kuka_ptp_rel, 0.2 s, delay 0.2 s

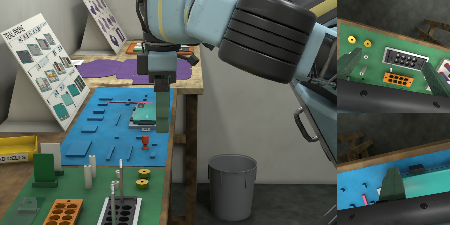R joints 122 76 -100 120 -93 83 -136, 416 -373 26, -1 1 -100, -1 100 1, 0. L joints 149 57 -101 126 110 -91 71, 395 238 182, 1 -1 -100, -4 100 -1, 110. Torso joints 366. Base. Camera 345 1180 477, 4 -95 -29, -100 -4 0

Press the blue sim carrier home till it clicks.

R: PTP_REL {A1 0.45, A2 1.32, A3 0.54, A4 1.91, A5 0.31, A6 0.90, A7 0.55}
L: PTP_REL {A1 0.08, A2 0.10, A3 0.04, A4 0.18, A5 0.04, A6 -0.02, A7 0.09}
SET_base({forward 0.3, left 0.0, turn_left 0.03})
